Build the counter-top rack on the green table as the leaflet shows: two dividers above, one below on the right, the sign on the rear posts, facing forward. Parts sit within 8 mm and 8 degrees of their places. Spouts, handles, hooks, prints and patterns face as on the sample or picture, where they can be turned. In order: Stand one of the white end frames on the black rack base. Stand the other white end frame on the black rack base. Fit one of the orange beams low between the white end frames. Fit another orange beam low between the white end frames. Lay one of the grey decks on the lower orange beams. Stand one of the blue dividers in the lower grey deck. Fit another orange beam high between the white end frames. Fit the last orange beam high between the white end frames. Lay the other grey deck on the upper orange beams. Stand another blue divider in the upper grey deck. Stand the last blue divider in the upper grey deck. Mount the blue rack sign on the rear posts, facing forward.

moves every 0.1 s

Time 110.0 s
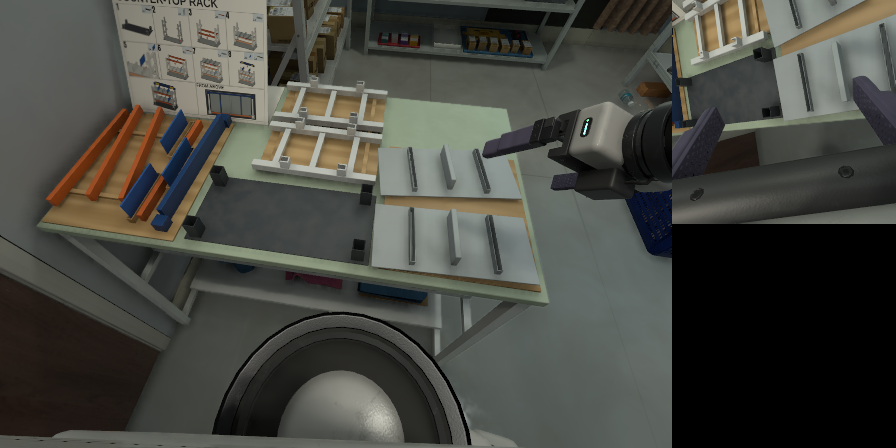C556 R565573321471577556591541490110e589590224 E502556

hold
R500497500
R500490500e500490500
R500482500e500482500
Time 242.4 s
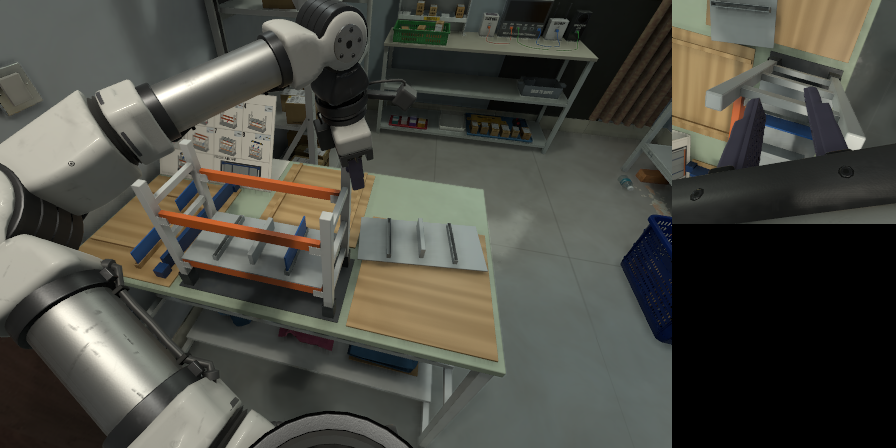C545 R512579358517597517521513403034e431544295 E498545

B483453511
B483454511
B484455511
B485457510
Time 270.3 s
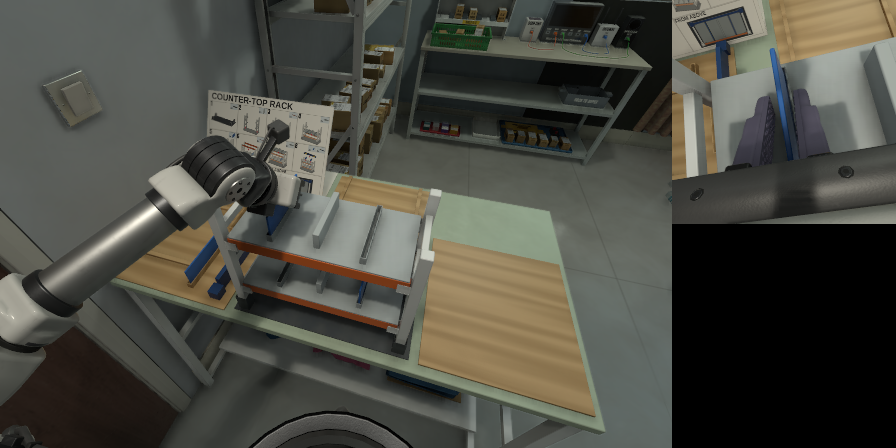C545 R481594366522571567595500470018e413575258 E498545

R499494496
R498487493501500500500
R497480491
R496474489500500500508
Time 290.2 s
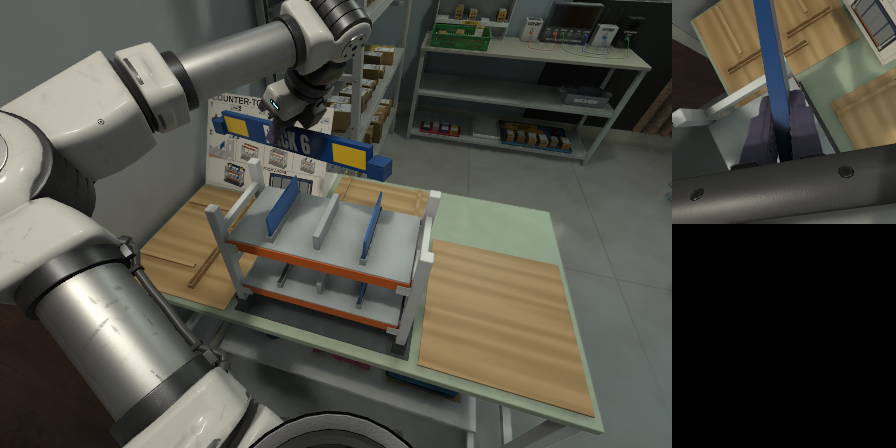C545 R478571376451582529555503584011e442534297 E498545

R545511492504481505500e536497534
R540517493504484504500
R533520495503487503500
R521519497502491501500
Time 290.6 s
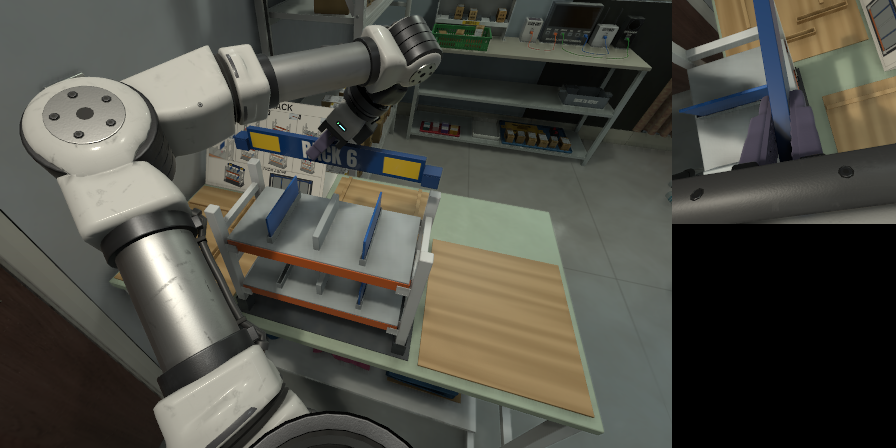C545 R493576373441578521536502593011e455535310 E498545

R511514499
R503508500500499500500
R500503500
hold
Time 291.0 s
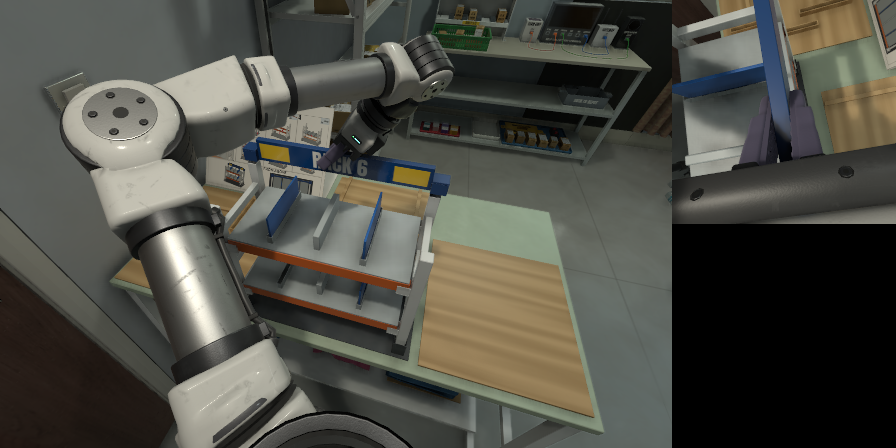C545 R497582373439577518530501595011e457536312 E498545

hold
R499500500501500500500
R498501500501499500500
R498503500
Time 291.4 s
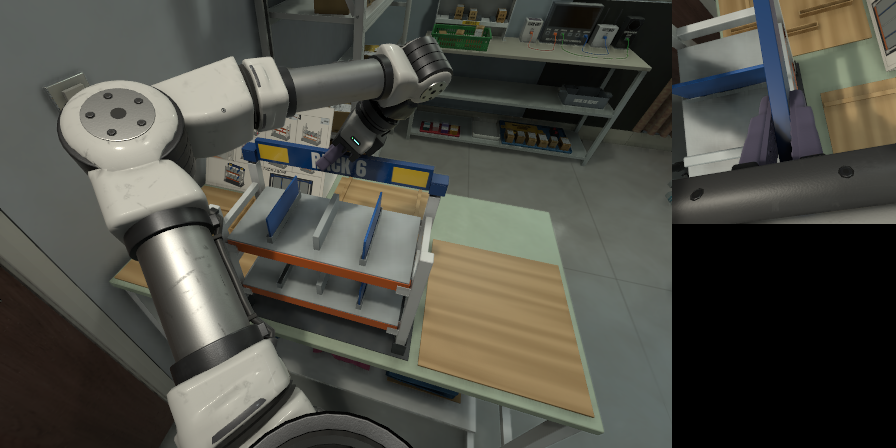C545 R497582373439577519530500595011e457536312 E498545

R499505500
R500505500
R500505500
R500505500
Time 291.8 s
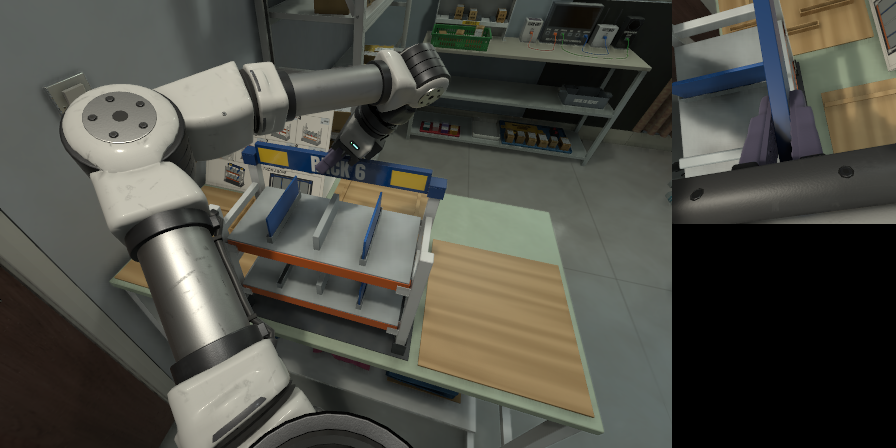C545 R497584373439577519530501596011e457537312 E498545

R500506500
R501506500
R501505500
R500505500
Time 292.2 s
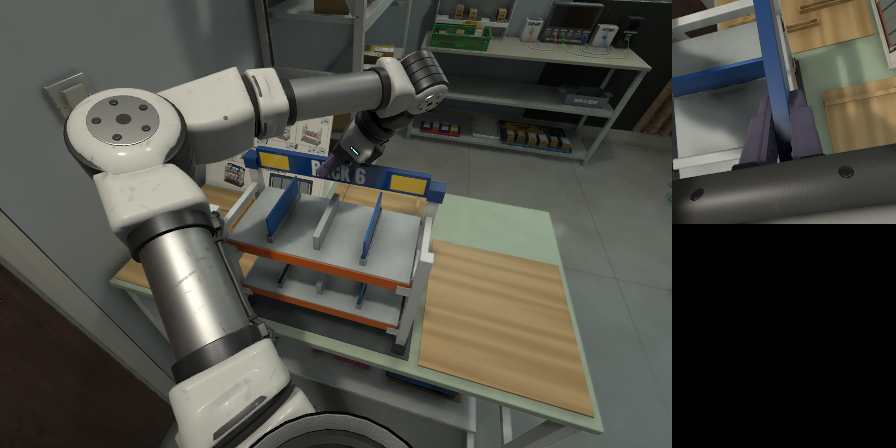C545 R497586373439577519530501596011e457538313 E498545

R500505500
R500505500
R500505500
R500505500
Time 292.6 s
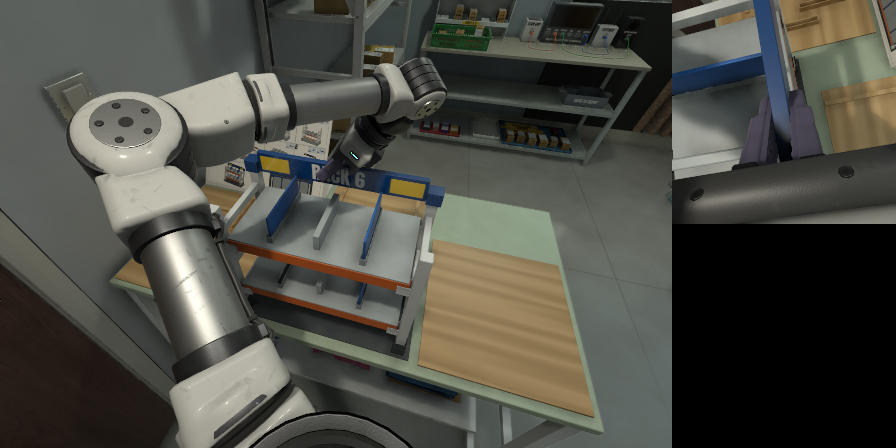C545 R497588373439577519530501596011e456539313 E498545

R500504500
R500503500
R500502500500500500500
hold
hold
R500500500
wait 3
R500500500500500500513
hold
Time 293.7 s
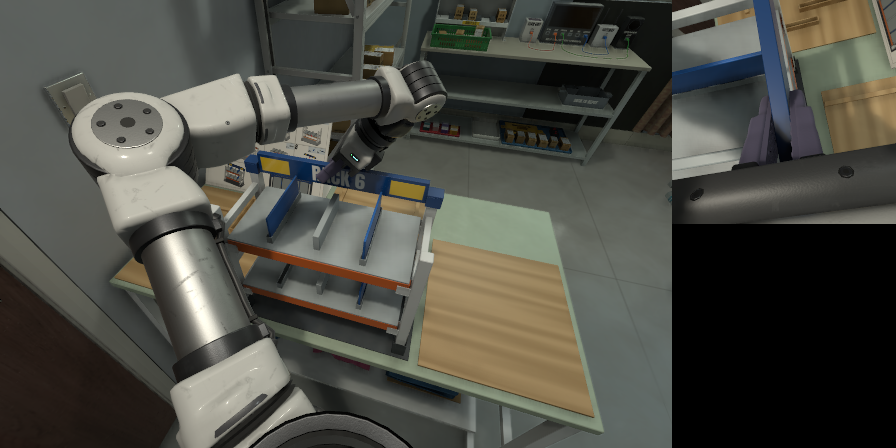C545 R497589373438576519530500596011e456539314 E498545

hold
hold
hold
hold
R500498500
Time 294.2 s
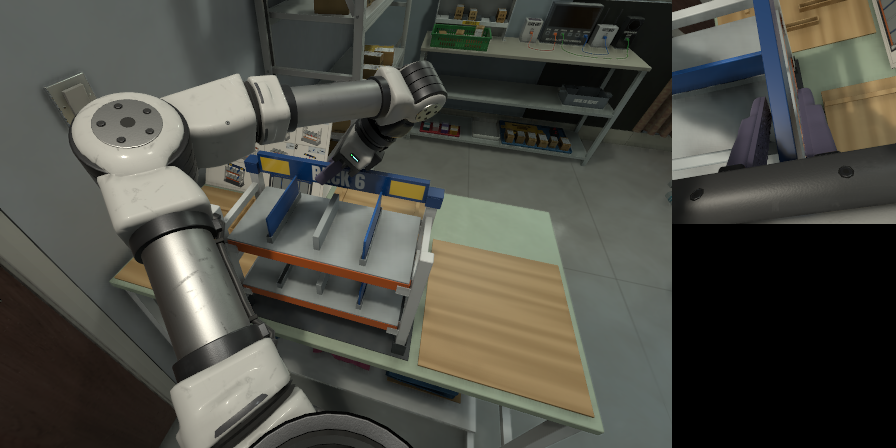C545 R497589373438576519530500596024e456539314 E498545

R500492500
R499484501
R497473504
R495467509500500500526
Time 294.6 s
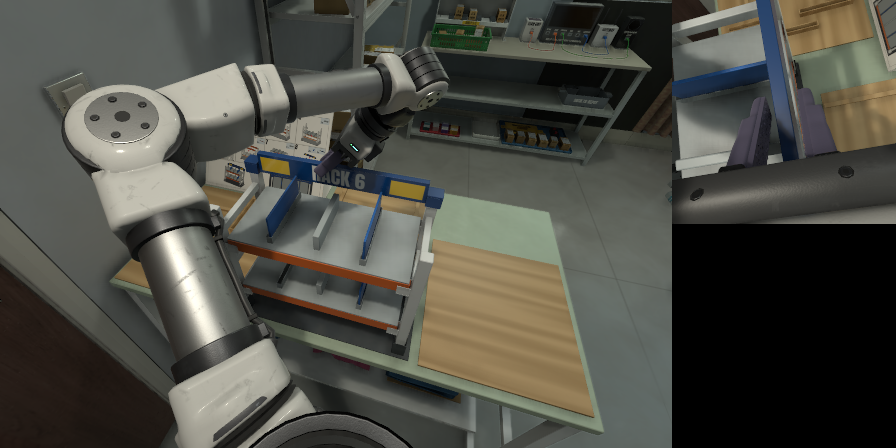C545 R496583373438576519530500596024e457537312 E498545

R492467516
R489470521
R488473523
R489477520
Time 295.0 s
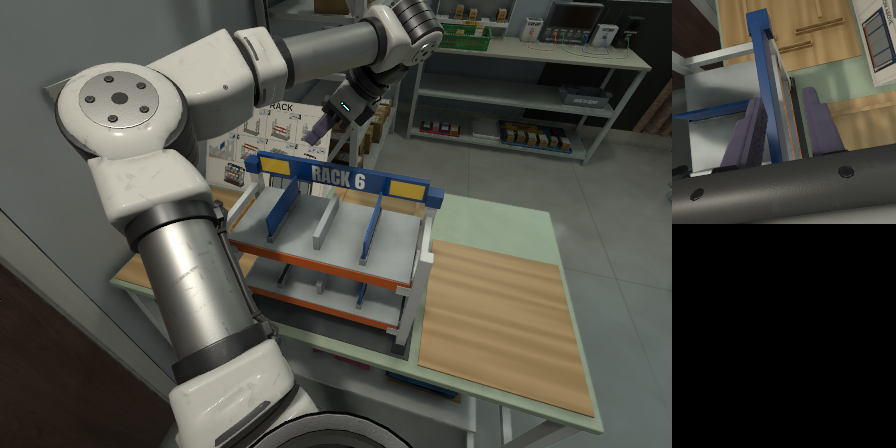C545 R492570381438577518529501596039e460532311 E498545

R492483515
R495490509
R498496504
hold
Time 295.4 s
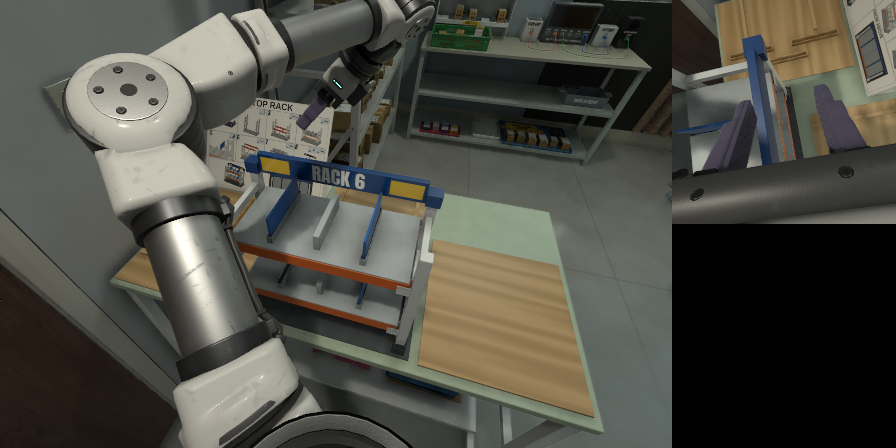C545 R490566385438576519529501596050e462531312 E498545

R500500500
hold
hold
hold
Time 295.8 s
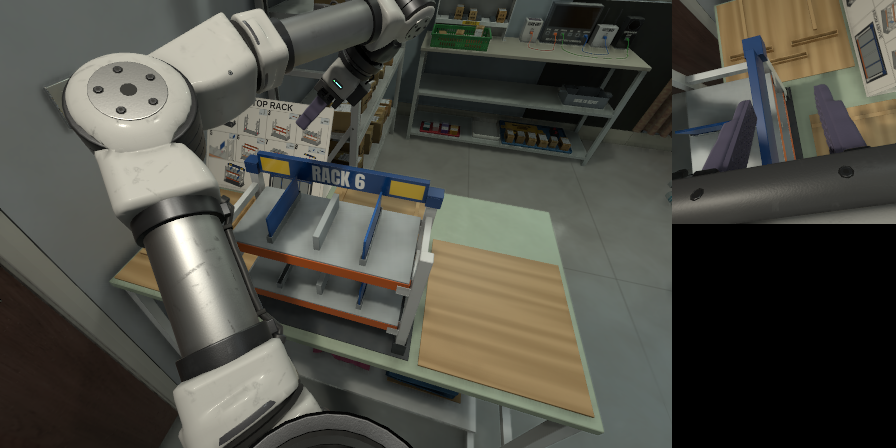C545 R490566385438576519530500596050e462531312 E498545

hold
hold
hold
hold
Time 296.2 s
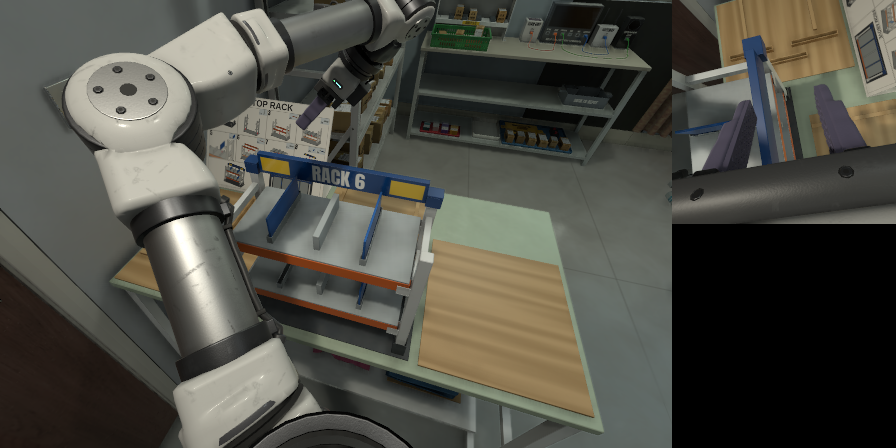C545 R490566385438576519530500596050e462531312 E498545

done
